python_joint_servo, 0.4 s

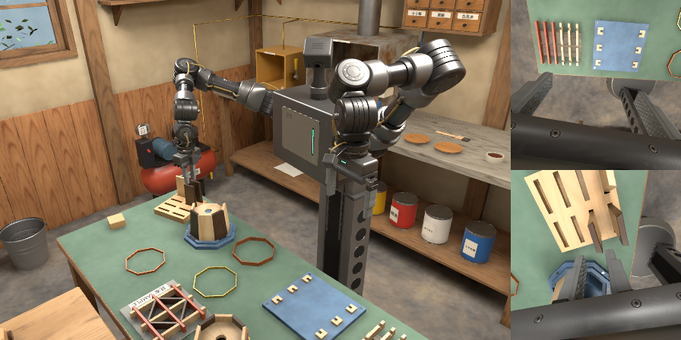R joints 118 41 -124 121 -66 11 54, 455 -295 157, 0 0 -100, -93 -37 0, 27. L joints -5 140 11 102 -78 49 115, 380 505 425, 0 0 -100, 0 -100 0, 110. Torso joints 735. Base. Camera 973 1084 920, -46 -77 -45, -85 53 -3
right.servo_j([2.060, 0.712, -2.168, 2.115, -1.159, 0.185, 0.948])
right.gripper.move(0.027)
left.servo_j([-0.086, 2.447, 0.184, 1.785, -1.368, 0.856, 2.003])
left.gripper.move(0.110)
torso.move(0.735)
base.move(0.000, 0.000, 0.000)

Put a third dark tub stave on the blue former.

right.servo_j([2.069, 0.744, -2.183, 2.104, -1.171, 0.176, 0.824])
